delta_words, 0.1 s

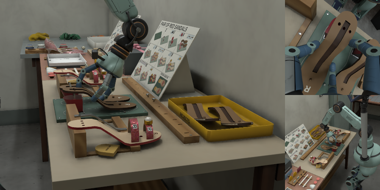R -159 312 1130, -54 82 -18, -32 -1 95, 74, tips 0 -41 146, 41 25 147, -40 23 146. Base. Camera 377, 0 27 96, 100 -1 0

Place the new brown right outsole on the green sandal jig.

R left 1 down 2 tipaway 0 close 15t500506499i498496500m502496500 B500500500
